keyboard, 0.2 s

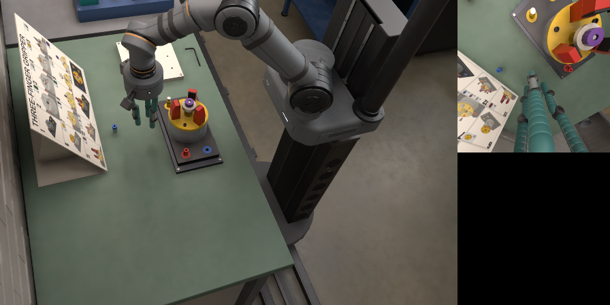R -112 1008 781, 1 100 0, 93 -1 36, 32. Base. Camera 1138, 10 82 56, 99 -12 0

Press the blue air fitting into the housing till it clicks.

> a46 f15 w17
